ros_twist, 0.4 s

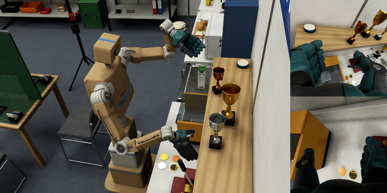R 641 -257 253, 53 36 -77, 16 -93 -33, 156, tips 0 -96 181, 43 93 184, 14 93 184, -14 93 184, -43 93 184. L 601 137 732, 77 -43 -46, -32 -90 31, 97, tips 0 63 180, 43 -60 183, 14 -60 183, -14 -60 183, -43 -60 183. Camera 821 -1448 1794, -27 70 -66, 96 26 -12

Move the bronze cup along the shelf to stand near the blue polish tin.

right_twist: {linear: {x: 0.001, y: -0.001, z: -0.001}, angular: {x: 0.00, y: 0.00, z: 0.00}}
right_gripper: {position: 0.156}
right_thumb: {thumb_x: 0.000, thumb_y: 0.000, thumb_z: 0.000}
right_index: {index_x: 0.000, index_y: 0.000, index_z: 0.000}
right_middle: {middle_x: 0.000, middle_y: 0.000, middle_z: 0.000}
right_ring: {ring_x: 0.000, ring_y: 0.000, ring_z: 0.000}
right_little: {little_x: 0.000, little_y: 0.000, little_z: 0.000}
left_twist: {linear: {x: 0.077, y: -0.209, z: 0.073}, angular: {x: 0.40, y: -0.07, z: -0.25}}
left_gripper: {position: 0.096}
left_thumb: {thumb_x: 0.000, thumb_y: 0.000, thumb_z: 0.000}
left_index: {index_x: 0.000, index_y: 0.000, index_z: 0.000}
left_middle: {middle_x: 0.000, middle_y: 0.000, middle_z: 0.000}
left_ring: {ring_x: 0.000, ring_y: 0.000, ring_z: 0.000}
left_little: {little_x: 0.000, little_y: 0.000, little_z: 0.000}
